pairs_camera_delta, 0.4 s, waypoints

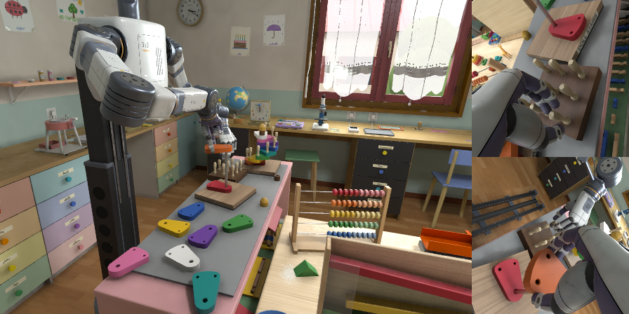R -88 -38 1081, 19 92 34, -10 -33 94, 57, tips 16 13 124, 23 86 125, 6 83 125, -10 43 56, -22 42 51. L -57 1 1362, -1 95 32, -38 -30 88, 22, tips 15 -29 125, 24 -65 126, 7 -65 125, -10 -40 66, -21 -39 60. Base. Camera 1322, 1 -95 -32

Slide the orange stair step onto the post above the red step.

R: position x=+0 y=+1 z=+0 rotation rx=-0.1 ry=+0.0 rz=+0.0 grip=-14 thumb thumb_x=+3 thumb_y=+35 thumb_z=-9 index index_x=-1 index_y=-20 index_z=-2 middle middle_x=+0 middle_y=-18 middle_z=-4 ring ring_x=+0 ring_y=+0 ring_z=+0 little little_x=+1 little_y=-1 little_z=+0 | L: position x=-1 y=+1 z=+1 rotation rx=+0.0 ry=-0.1 rz=-0.1 grip=-1 thumb thumb_x=+0 thumb_y=+0 thumb_z=+0 index index_x=+0 index_y=+0 index_z=-1 middle middle_x=+0 middle_y=+0 middle_z=+0 ring ring_x=+0 ring_y=-1 ring_z=+0 little little_x=+0 little_y=+0 little_z=+0 | base forward=+0 left=+0 turn_left=+0.0
